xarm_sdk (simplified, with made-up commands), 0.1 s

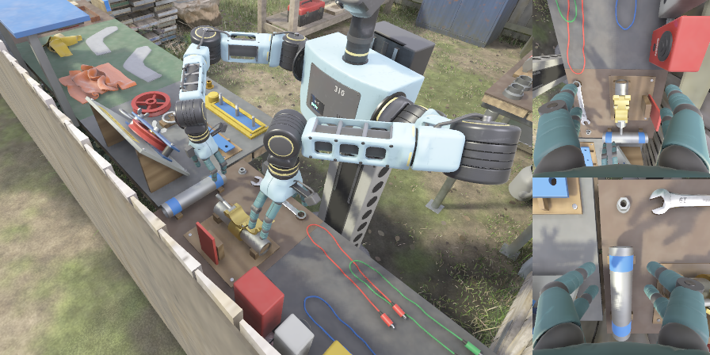R 441 -140 100, -15 -3 -99, -18 98 0, 67, tips 19 -41 131, 19 42 131, -19 42 131, -19 -42 131. L 428 202 232, 0 0 -100, 98 18 -1, 112, tips 19 66 131, 19 -66 131, -19 -66 131, -19 66 131. Base. Camera 714 557 809, -40 -57 -72, -83 55 2
right.set_servo_cartesian([441.4, -139.8, 99.7, -180.0, -9.0, -169.5])
right.set_gripper_position(510)
right.move_thumb(18.6, -41.5, 130.9)
right.move_index(18.6, 41.7, 131.2)
right.move_middle(-18.6, 41.7, 131.2)
right.move_ring(-18.6, -41.7, 131.2)
left.set_servo_cartesian([427.6, 202.1, 232.2, -179.7, 0.1, 100.2])
left.set_gripper_position(850)
left.move_thumb(18.6, 66.1, 131.0)
left.move_index(18.6, -66.1, 131.0)
left.move_middle(-18.6, -66.1, 131.0)
left.move_ring(-18.6, 66.1, 131.0)
base.move(0.0, 0.0, 0.0)

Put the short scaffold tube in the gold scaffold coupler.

right.set_servo_cartesian([448.1, -139.1, 66.3, -180.1, -12.9, -169.4])
right.set_gripper_position(513)
right.move_index(18.6, 42.1, 131.4)
right.move_middle(-18.6, 42.1, 131.4)
right.move_ring(-18.6, -42.1, 131.4)
left.set_servo_cartesian([428.0, 202.2, 232.0, -179.7, 0.1, 100.2])
